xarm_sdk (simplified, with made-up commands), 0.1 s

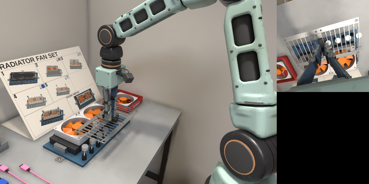R 480 -21 120, -1 0 -100, -18 98 0, 11. Base. Camera 54 441 505, 51 -75 -42, -80 -59 9
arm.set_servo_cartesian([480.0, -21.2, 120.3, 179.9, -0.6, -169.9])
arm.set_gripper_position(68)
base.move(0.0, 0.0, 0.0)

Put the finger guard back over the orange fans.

arm.set_servo_cartesian([527.5, -12.7, 120.3, 180.0, 0.0, -169.9])
arm.set_gripper_position(46)
